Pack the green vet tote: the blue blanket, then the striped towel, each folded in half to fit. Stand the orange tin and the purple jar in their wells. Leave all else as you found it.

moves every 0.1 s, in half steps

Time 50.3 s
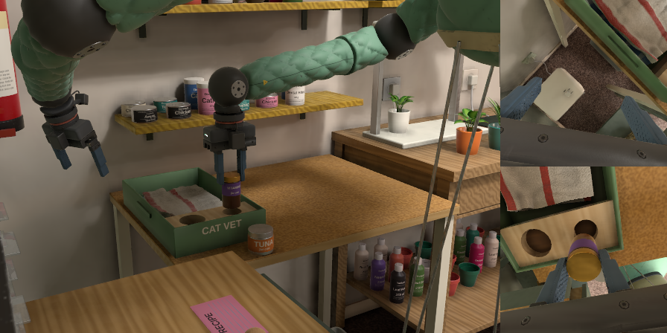C517 R489603552500600500588500547042e597525614 L405596556517594530587500451109e448502431

R501516529
R502512514
hold
hold
hold
R504500501
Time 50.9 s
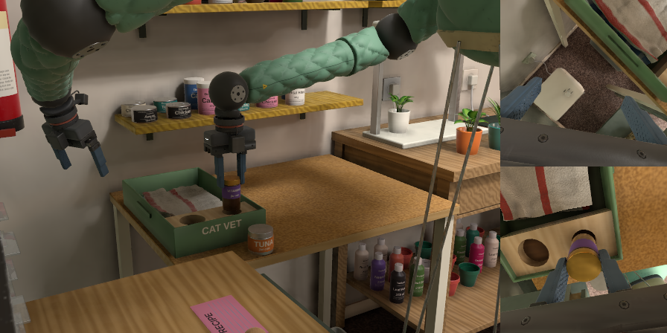C517 R489606555500600500588500547042e598525615 L405596556517594530587500450109e448502430

R502502501
R502506501
R502510501
R504514501
R504516501
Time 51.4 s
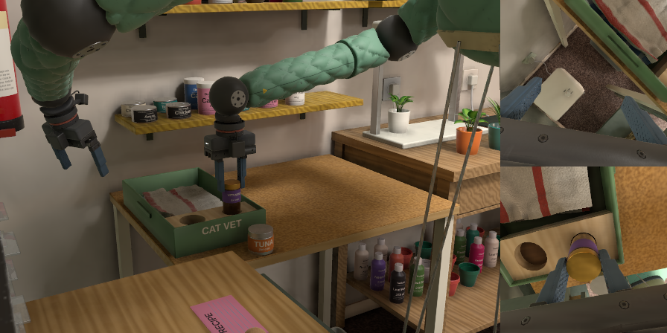C517 R489609556500600500588500547042e598526615 L405596556517594530587500450109e448502431

R504518499
R502518500
R502516500
R502510500
hold
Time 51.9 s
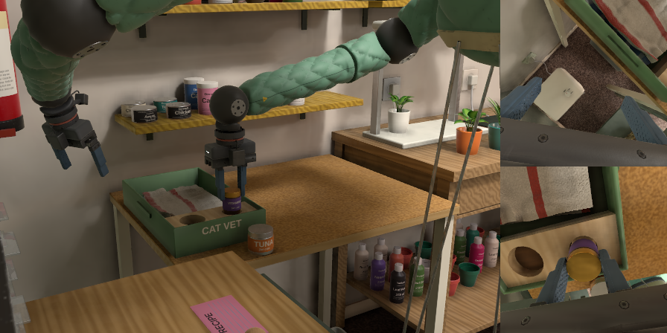C517 R489613556500600500588500547042e598528613 L405596556517594530587500450109e448502430

hold
R502498500500500500515
hold
hold
hold
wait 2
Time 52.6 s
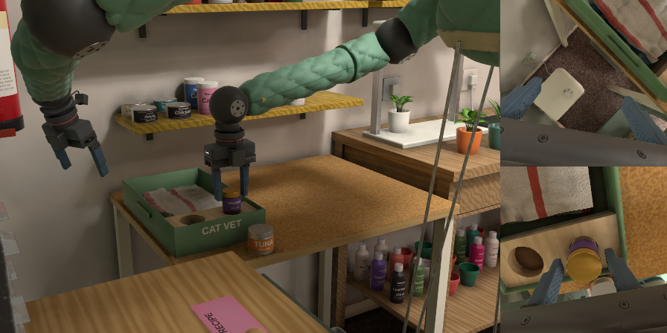C517 R489613556500600500588500547057e598528613 L405596556517594530587500450109e448502431

R504486499
R504472499
R509458494
R516452483500500500518
R530456463e500502500
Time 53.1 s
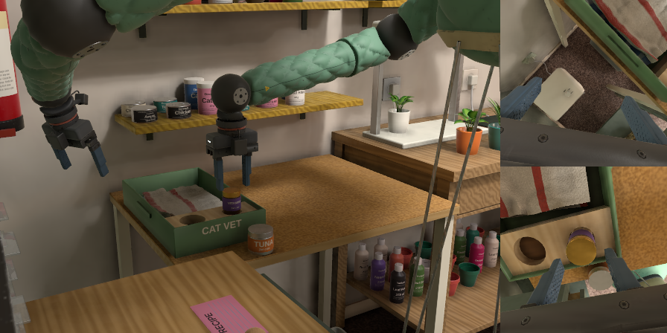C517 R491605553500600500588500547059e598526615 L405596556517594530587500450109e448502430

R540468448e504510493
R552492435e507520486
R555514432e507526480
R551540440
R538552453
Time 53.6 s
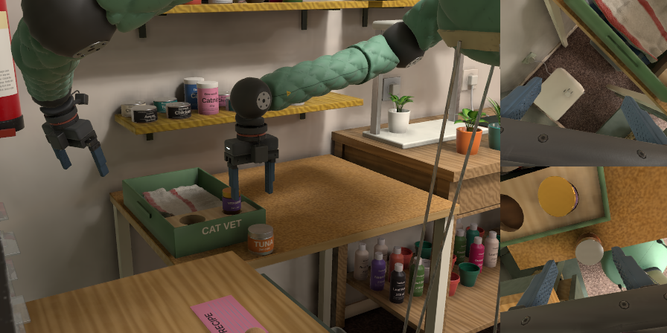C517 R502608538500600500588500547075e602531613 L405596556517594530587500450109e448502431

R527562468
R516558483
R514548490
R509528494
R505510497
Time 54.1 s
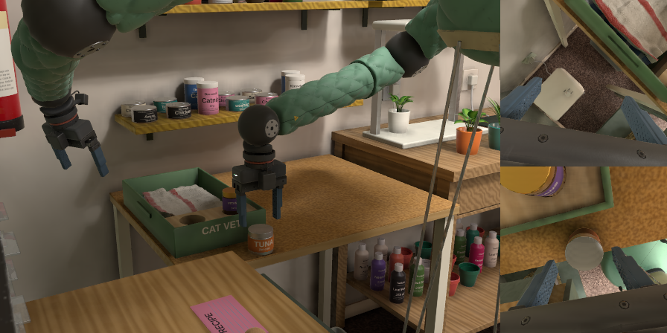C517 R506621534501600500588499547075e604536609 L405596556517594530587500450109e448502431

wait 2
R502498500
hold
R502504500
R502514500
R502526500
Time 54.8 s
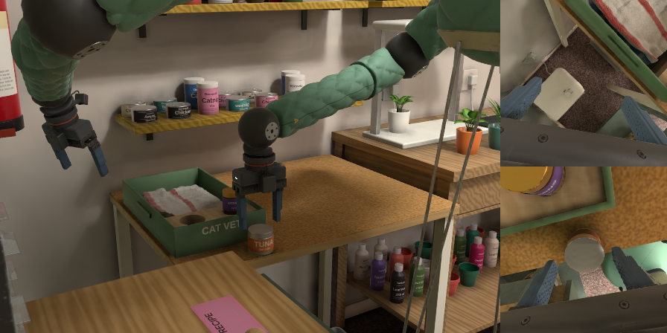C517 R505622534500600500588500547075e604537608 L405596556517594530587500450109e448502431

R502534501
R504530501e499516482
R504522501
hold
hold
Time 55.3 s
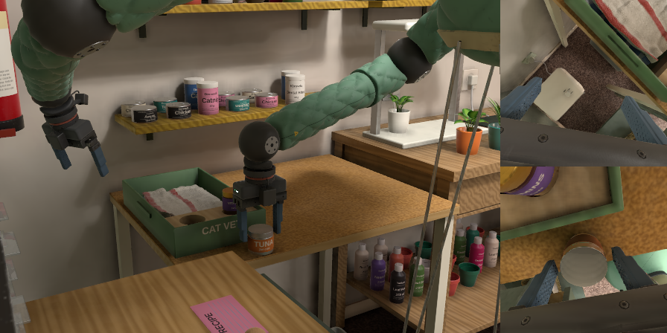C517 R506629534501600500588500547075e605540605 L405596556517594530587500450109e448502431

hold
R502498500500500500477
hold
hold
hold
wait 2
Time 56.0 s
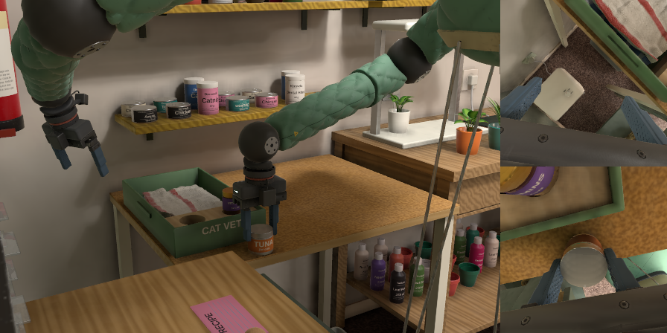C517 R506629534501600500588500547056e604540605 L405596556517594530587500450109e448502431

R502486500
R502470500
R500446500
R494426501
R483414504
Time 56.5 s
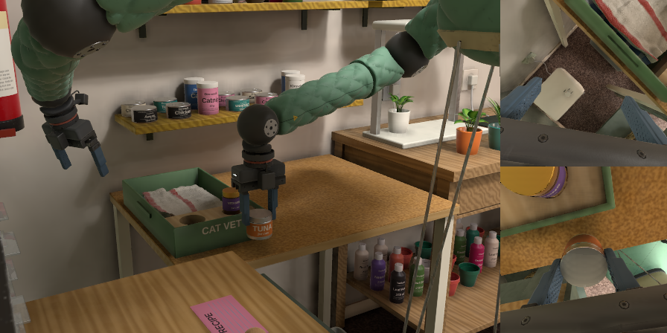C517 R505618534500600500588500547056e604536608 L405596556517594530587500450109e448502431

R467416508
R443434512e453474493
R422454516e443478478
R408480519e433480465
R400492521500500502500e429480456
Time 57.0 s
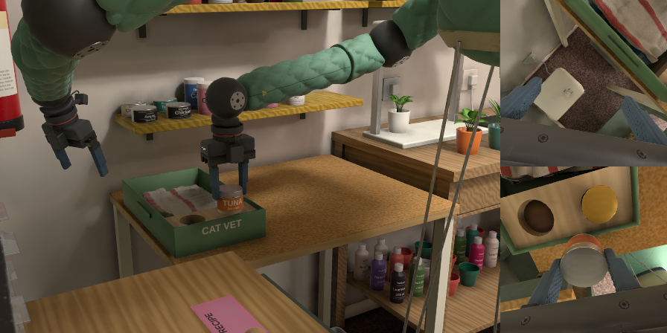C517 R486607538501600500588499547056e592529607 L405596556517594530587500450109e448502431

R405504522
R417508521
R436516516
R455518511
R475516506
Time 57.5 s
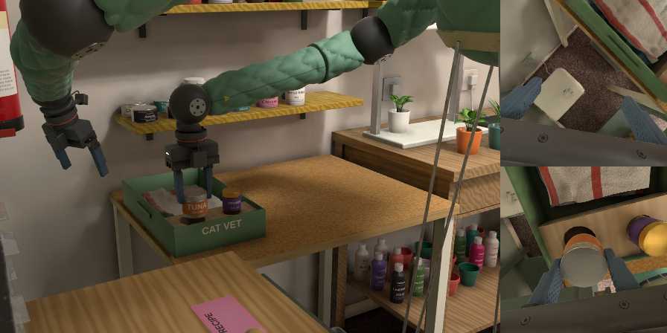C517 R468611543501600500588500547056e580526598 L405596556517594530587500450109e448502431

R489510505
R498504500
hold
hold
hold
R502500500
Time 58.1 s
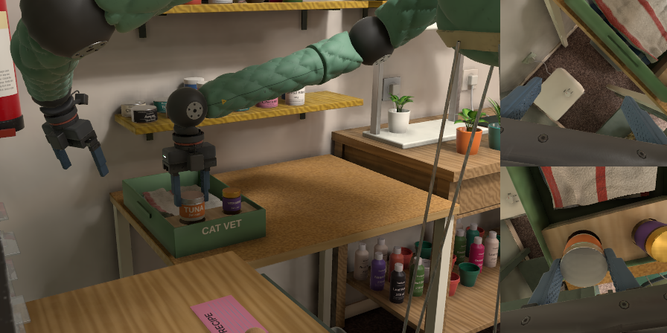C517 R467612543500600500588500547056e579526596 L405596556517594530587500450109e448502430

R502502501
R504506501
R504508501
R502512500
R502514500
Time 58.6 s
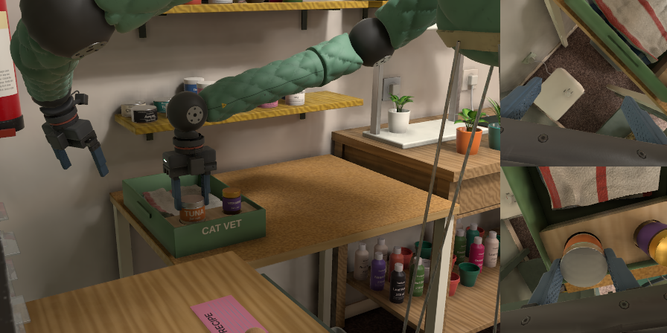C517 R467615543500600500588500547056e578527595 L405596556517594530587500450109e448502430

R502518500
R502518501
R502514501
R502508501
hold
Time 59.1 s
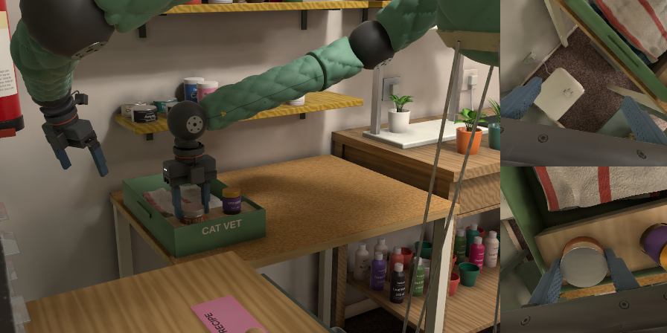C517 R467620543500600500588500547056e578529594 L405596556517594530587500450109e448502431

R504498499
hold
hold
R502498500500500500516
hold
hold
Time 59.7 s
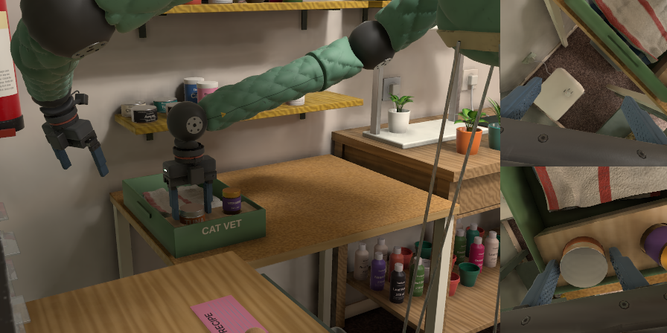C517 R467620543500600500588500547072e578529593 L405596556517594530587500450109e448502431

hold
hold
R504484499
R504470499e493498496
R505446497502500501500e493490504
R508428492505500503539
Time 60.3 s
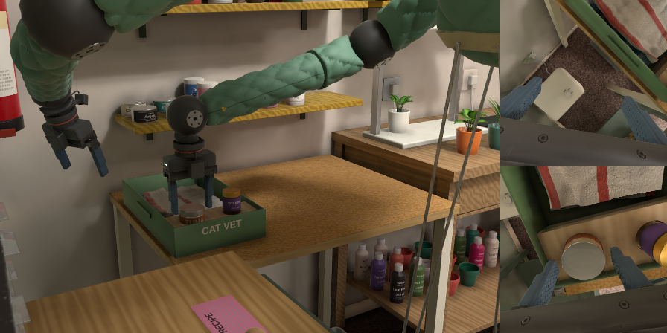C517 R467615543500600501588500547072e579528595 L405596556517594530587500450109e448502430

R513410478510500506500
R519406468514500507500
R522410463517500508500
R522424465515500509500e484478502
R518446473512500505500e486488495
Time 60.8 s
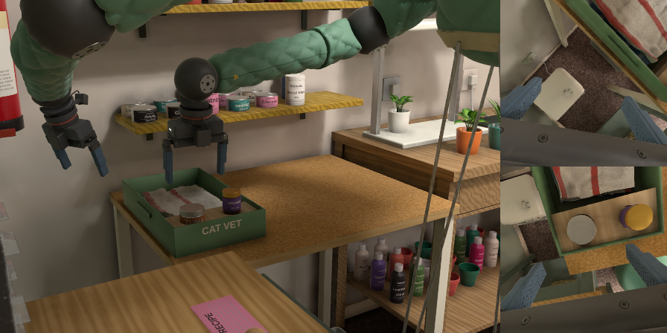C517 R471593536493599512588500547110e577520602 L405596556517594530587500450109e448502430

R512466482507500502500
R506482492
hold
hold
hold
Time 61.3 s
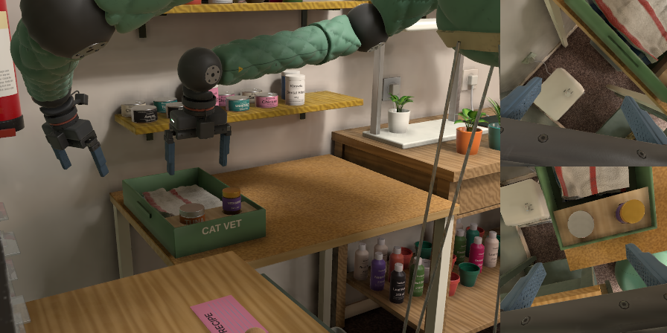C517 R472589533492599515588500547110e576519602 L405596556517594530587500450109e448502431

hold
R504496499
hold
R504496499500500502500
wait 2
R502498501
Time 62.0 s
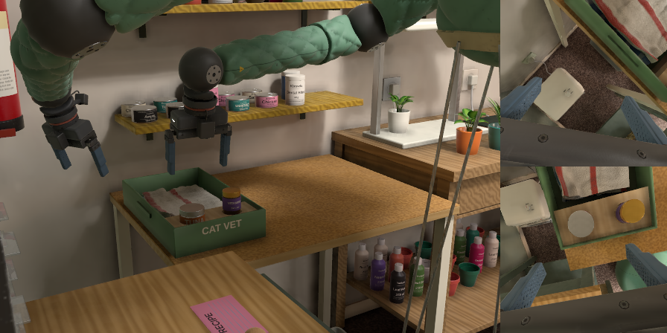C517 R472588533492598515588500547110e576519602 L405596556517594530587500450109e448502431

hold
hold
hold
hold
hold
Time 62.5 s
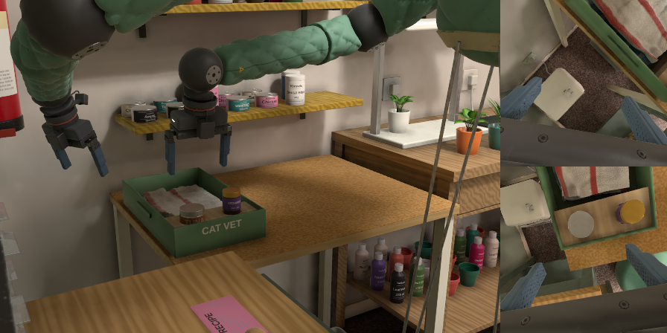C517 R472589533492598515588500547110e577519602 L405596556517594530587500450109e448502431

done
